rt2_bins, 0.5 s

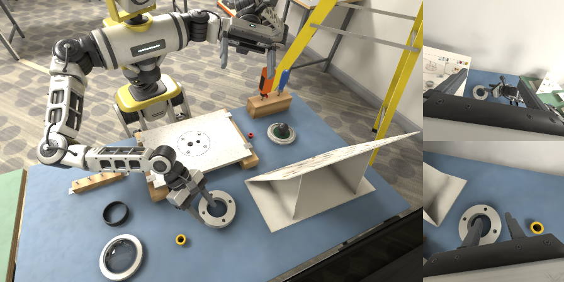R 592 -72 69, 60 27 -75, 40 -92 0, 50. L 462 128 410, 76 -54 -35, -47 -84 26, 110. Base. Camera 814 -197 705, -54 34 -77, 53 85 1

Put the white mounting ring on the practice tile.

0 134 132 101 128 128 126 139 128 128 128 128 128 128 0 128 128 128
